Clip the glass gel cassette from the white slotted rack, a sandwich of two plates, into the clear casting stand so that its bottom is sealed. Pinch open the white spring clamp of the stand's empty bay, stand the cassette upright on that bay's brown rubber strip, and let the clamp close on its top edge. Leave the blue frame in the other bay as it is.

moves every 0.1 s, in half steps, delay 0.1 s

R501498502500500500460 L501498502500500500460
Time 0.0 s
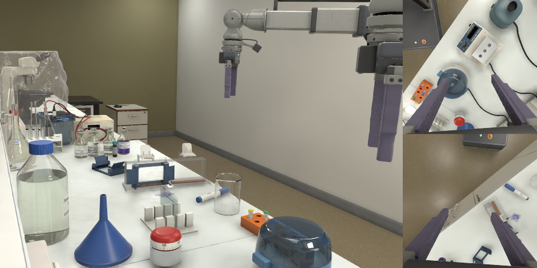C511 R528529580500600500472500404080e552466575 L565529386500600500472500404080e584466402

R497498499497498503460 L489498511501504502460
R492498495494492507460 L470498529501510504460
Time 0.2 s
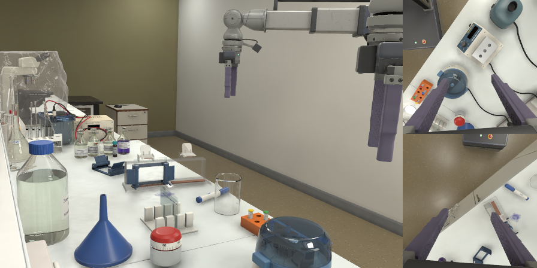C511 R528529580500600500472500404080e552466575 L565529386500600500471500404080e584466402

R486498491491488510500 L448498548502516506500
R480496488488484513460 L430498563505522507462
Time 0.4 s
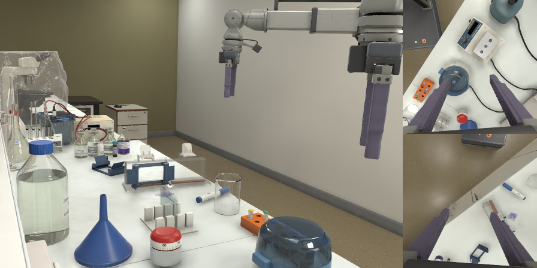C511 R527529579497600497475497403072e553466575 L561529390499600501467500406069e583466404

R478494487487484516462 L424496570505526509500
R477492485487482516500 L422496575505526509500
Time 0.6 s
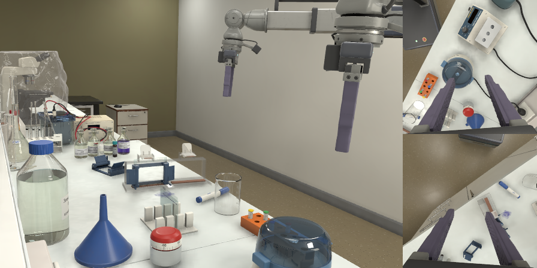C511 R525529578493599493481491402054e553466576 L554529396496600503459501409051e578466408

R477490485487482518500 L424496576505524509500
R476488488487484518500 L424496576507524508500
